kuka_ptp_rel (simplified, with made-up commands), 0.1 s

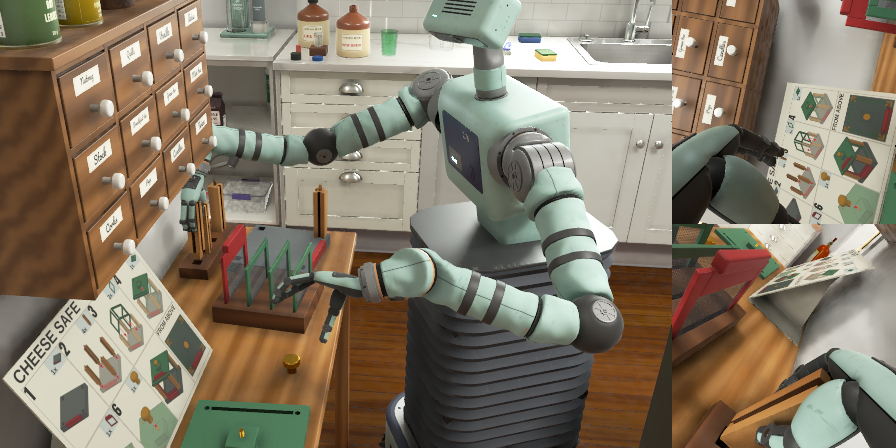R joints 71 19 8 45 75 -104 -24, 686 -174 868, 0 0 -100, 48 88 0, 22, tips 13 23 104, 17 56 105, 4 57 105. L joints 9 61 4 122 48 -40 6, 543 351 939, 69 16 -71, -64 58 -50, 81, tips 13 10 103, 18 -89 104, 3 -90 105. Torso joints 193. Base. Camera 712 1263 1583, -22 -86 -45, -97 24 0

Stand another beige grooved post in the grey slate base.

R: PTP_REL {A1 -2.60, A2 -0.11, A3 0.30, A4 6.62, A5 2.47, A6 -4.58, A7 4.81}
R: GRIP(6.5)
